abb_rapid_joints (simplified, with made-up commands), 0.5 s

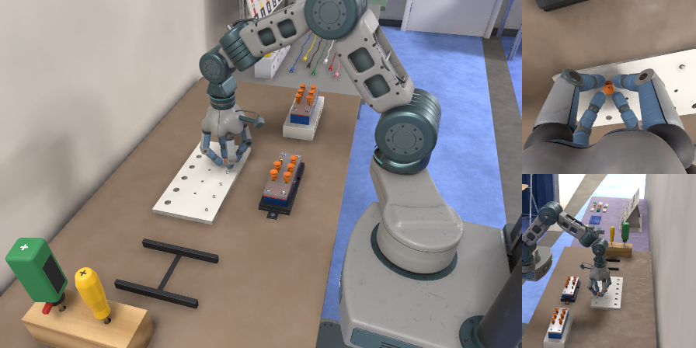R joints 71 -67 32 96 0 52 -42, 527 -192 38, 0 0 -100, 80 60 0, 24, tips 0 -22 157, 22 0 157, 0 21 157, -22 0 157. Torso joints 582. Base. Camera 164 562 654, 26 -73 -63, -94 -33 -1
MoveAbsJ [71.3,-66.7,31.5,96.5,0.3,52.2,-41.7], v10, fine, tool0;
g_MoveTo 24.2;
Set_thumb [0.0,-21.7,157.3];
Set_index [21.9,0.0,157.3];
Set_middle [0.0,21.5,157.2];
Set_ring [-21.8,0.0,157.4];
Set_torso [581.7];
Set_base [0.0,0.0,0.0];

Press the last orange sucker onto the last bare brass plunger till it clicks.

MoveAbsJ [71.2,-66.6,32.7,96.8,0.3,50.6,-41.7], v20, fine, tool0;
g_MoveTo 23.4;
Set_thumb [0.0,-19.2,157.3];
Set_index [19.8,0.0,157.2];
Set_middle [0.0,19.6,157.3];
Set_ring [-19.8,0.0,157.3];
